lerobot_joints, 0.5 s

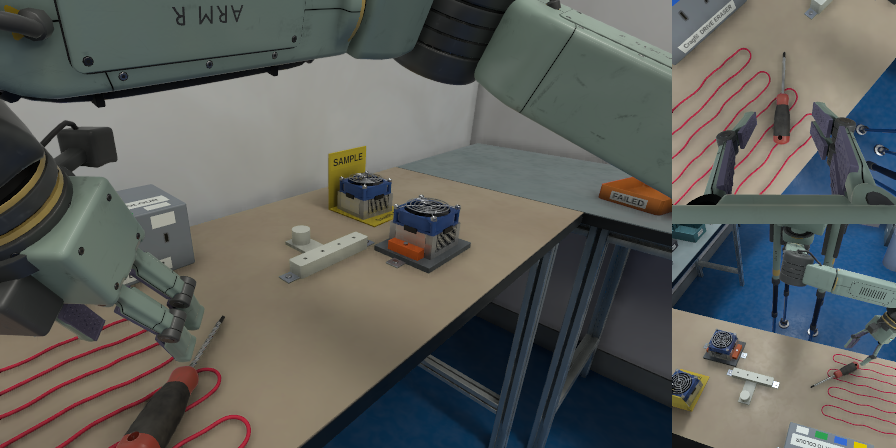R joints -9 116 -95 92 -84 108 139, 612 359 928, 36 -34 -87, -68 -73 0, 70. Torso joints 591. Base. Camera 314 400 1128, 71 -59 -40, -64 -77 1
{"j1.pos": -8.5, "j2.pos": 115.5, "j3.pos": -95.3, "j4.pos": 92.2, "j5.pos": -83.6, "j6.pos": 107.7, "j7.pos": 139.2, "grip.pos": 58, "t1.pos": 591.4, "forward.pos": 0.0, "left.pos": 0.0, "turn_left.pos": 0.0}

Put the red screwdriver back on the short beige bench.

{"done": true}
